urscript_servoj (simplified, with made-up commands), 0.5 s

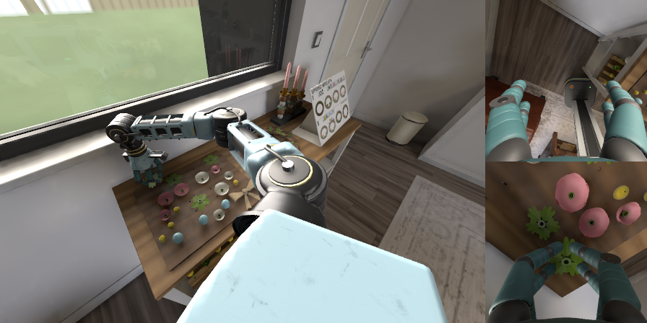R joints 74 49 -76 76 -101 89 93, 555 -312 88, 0 -1 -100, -40 92 -1, 8, tips 19 -12 131, 19 12 130, -19 25 131, -19 -24 131. L joints 112 36 -99 76 -74 98 -50, 544 200 282, 0 0 -100, 0 -100 0, 112, tips 19 66 131, 19 -66 131, -19 -66 131, -19 66 131. Torso joints 700. Base. Head -67 45. Camera 87 -74 583, 27 -65 -71, -92 -39 0
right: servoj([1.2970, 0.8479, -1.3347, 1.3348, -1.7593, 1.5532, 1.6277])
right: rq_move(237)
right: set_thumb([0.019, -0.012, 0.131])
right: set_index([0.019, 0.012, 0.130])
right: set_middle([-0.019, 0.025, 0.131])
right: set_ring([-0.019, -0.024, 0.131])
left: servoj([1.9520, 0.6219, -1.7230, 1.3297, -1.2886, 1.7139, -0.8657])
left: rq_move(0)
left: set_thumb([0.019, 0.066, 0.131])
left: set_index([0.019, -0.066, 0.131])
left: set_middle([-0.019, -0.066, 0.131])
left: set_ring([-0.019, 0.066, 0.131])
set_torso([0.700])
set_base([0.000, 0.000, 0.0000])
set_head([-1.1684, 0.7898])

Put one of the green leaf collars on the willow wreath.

right: servoj([1.2247, 1.3145, -1.2772, 1.6646, -1.6648, 1.5365, 1.6918])
right: rq_move(255)
right: set_thumb([0.018, -0.004, 0.128])
right: set_index([0.019, 0.001, 0.125])
right: set_middle([-0.019, 0.013, 0.128])
right: set_ring([-0.019, -0.014, 0.128])
left: servoj([1.9514, 0.6207, -1.7233, 1.3276, -1.2892, 1.7137, -0.8667])
set_base([0.000, 0.000, 0.0005])
